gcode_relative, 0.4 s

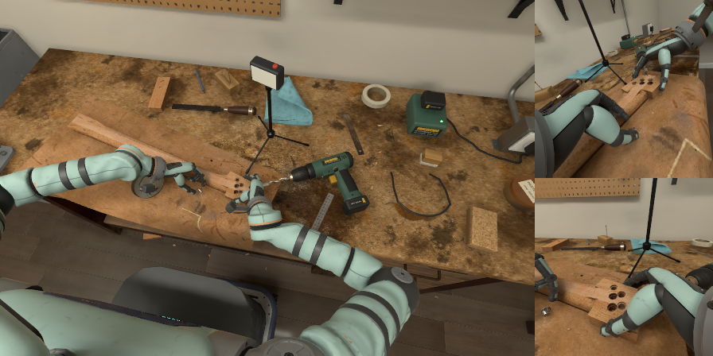R 423 -40 27, 16 69 -71, 97 -23 0, 67, tips 12 -1 105, 17 79 106, 3 79 105. L 404 85 31, -25 -40 -88, -81 58 -3, 12, tips 12 -22 105, 13 -56 105, 6 -37 62. Base. Camera 119 -211 750, 44 12 -89, 20 -98 -4

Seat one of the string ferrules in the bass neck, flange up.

T1 G91 G1 X0.0 Y0.0 Z0.0 A0.0 B0.0 C0.0 S52.6
T2 G91 G1 X-0.5 Y-0.1 Z-14.9 A0.6 B0.1 C-1.0 S11.0
T2 M100 (thumb) 0.5 -1.2 0.0
